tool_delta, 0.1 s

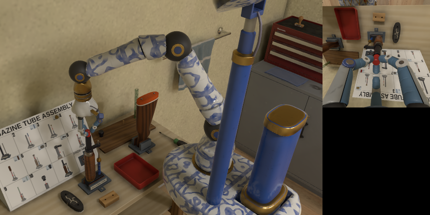R -220 810 1065, 4 100 6, -96 5 -27, 14, tips 0 -15 146, 13 7 146, -13 7 146. Base. Camera 1095, 4 54 84, 100 -7 0

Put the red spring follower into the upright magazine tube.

R500500503500500500486t500507497i492496496m508495496 B500500500
